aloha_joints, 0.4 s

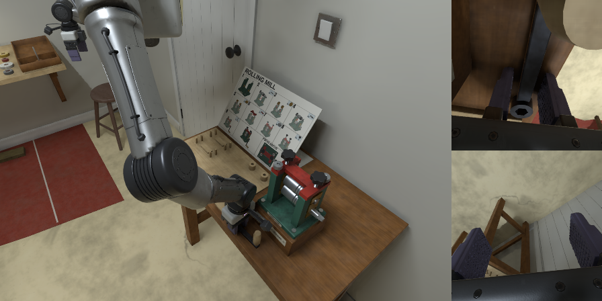R joints 2 30 4 111 32 -112 7, 392 -400 289, 0 0 -100, 0 -100 0, 94. L joints -15 47 -108 79 -42 -46 -100, -210 352 3, 1 0 -100, 83 56 1, 32. Torso joints 597. Base. Camera -116 827 767, -9 -73 -67, -99 11 0
[-0.265, 0.820, -1.894, 1.382, -0.730, -0.802, -1.745, 0.34, 0.030, 0.523, 0.077, 1.943, 0.565, -1.959, 0.130, 1.00, 0.597, 0.000, 0.000, 0.000]

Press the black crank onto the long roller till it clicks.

[-0.265, 0.819, -1.894, 1.382, -0.729, -0.802, -1.746, 0.00, 0.030, 0.523, 0.077, 1.943, 0.565, -1.959, 0.130, 1.00, 0.597, 0.000, 0.000, 0.000]
